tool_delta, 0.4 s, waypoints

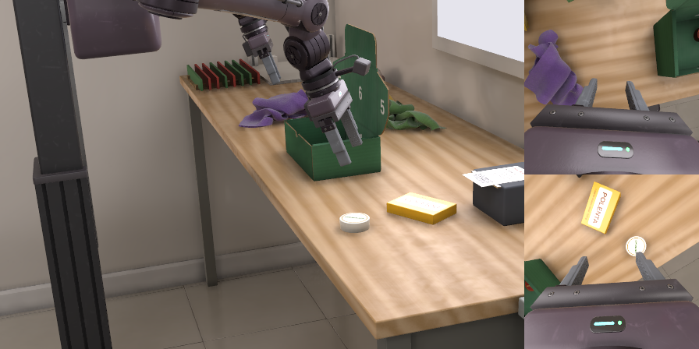R 133 450 1475, 34 94 -2, -33 10 -94, 84. L 4 432 2099, 33 94 -6, -6 -5 -100, 50. Base. Camera 585, -2 31 95, 100 7 0

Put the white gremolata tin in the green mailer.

R496561558483501517500 L500500500 B500500500
